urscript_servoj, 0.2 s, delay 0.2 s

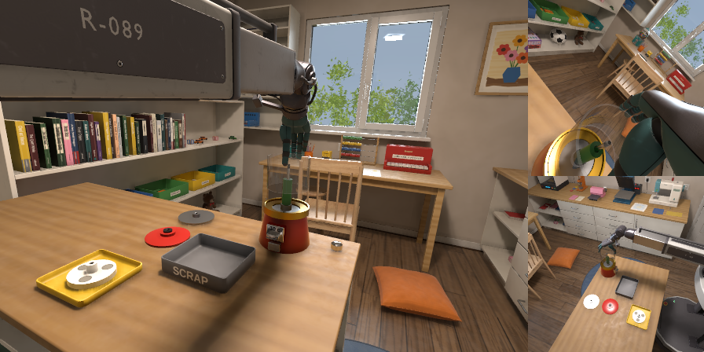R joints 10 93 180 12 -57 -21, 810 -81 254, 1 0 -100, 99 13 1, 93, tips 16 -19 118, 21 111 115, 4 111 120, -13 109 118, -28 101 99. Torso joints 701. Base. Camera 82 -237 380, 93 28 -24, 30 -95 4
servoj([0.1685, 1.6198, 0.180, 0.2136, -0.9960, -0.3622])
rq_move(0)
set_thumb([0.016, -0.019, 0.118])
set_index([0.021, 0.111, 0.115])
set_middle([0.004, 0.111, 0.120])
set_ring([-0.013, 0.109, 0.118])
set_little([-0.028, 0.101, 0.099])
set_torso([0.701])
set_base([0.000, 0.000, 0.0000])

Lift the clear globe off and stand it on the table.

servoj([0.1593, 1.7622, 0.190, 0.1916, -1.1357, -0.3191])
set_thumb([0.014, 0.001, 0.123])
set_index([0.020, 0.097, 0.120])
set_middle([0.004, 0.105, 0.121])
set_ring([-0.013, 0.106, 0.119])
set_little([-0.028, 0.101, 0.098])
set_base([0.000, 0.000, 0.0001])
